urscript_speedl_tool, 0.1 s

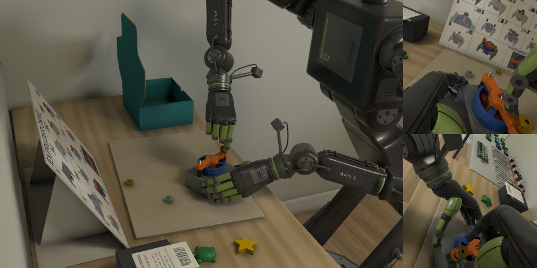R 89 609 1078, -1 100 -1, 9 -1 -100, 16, tips 15 25 124, 15 69 125, 6 43 74, -10 40 66, -21 39 60. L 82 681 1025, -62 54 57, 68 1 73, 96, tips 16 17 121, 22 -111 121, 5 -110 125, -12 -103 122, -28 -104 103. Base. Camera 1529, 2 48 88, 100 -5 0

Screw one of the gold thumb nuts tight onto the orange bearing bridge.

speedl(in_tool([0.000, 0.000, 0.000, 0.01, 0.01, -0.28]), a=5) # right
rq_move(215) # right
set_thumb([0.000, 0.000, 0.000]) # right
set_index([0.000, 0.000, 0.000]) # right
set_middle([0.000, 0.000, 0.000]) # right
set_ring([0.000, 0.000, 0.000]) # right
set_little([0.000, 0.000, 0.000]) # right
speedl(in_tool([0.000, 0.000, 0.000, 0.00, 0.00, 0.00]), a=5) # left
rq_move(0) # left
set_thumb([0.000, 0.000, 0.000]) # left
set_index([0.000, 0.000, 0.000]) # left
set_middle([0.000, 0.000, 0.000]) # left
set_ring([0.000, 0.000, 0.000]) # left
set_little([0.000, 0.000, 0.000]) # left
set_base([0.000, 0.000, 0.00])
